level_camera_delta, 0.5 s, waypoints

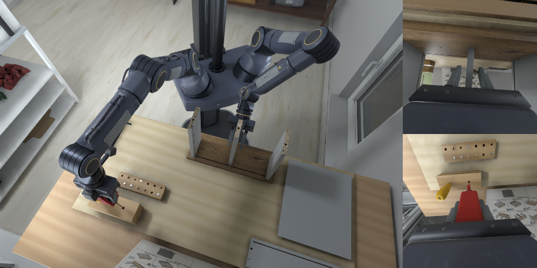R -309 737 206, -4 99 -11, 96 1 -30, 42. L 133 901 474, -26 58 -78, 95 0 -31, 40. Base. Camera 988, -1 86 51, 100 2 0

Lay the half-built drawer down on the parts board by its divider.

R500499500500500500490 L493516478 B500500500
